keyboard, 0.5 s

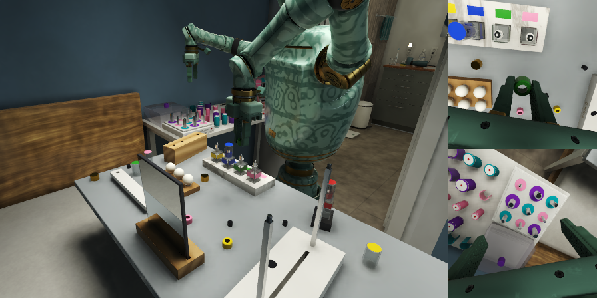R -153 219 1370, 1 100 0, -13 0 -99, 110. L 58 293 726, 0 100 -1, 57 -1 -82, 24. Base. Camera 1275, 1 41 91, 100 -2 0

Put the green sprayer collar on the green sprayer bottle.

L> d5 f48 w64 q15 x10
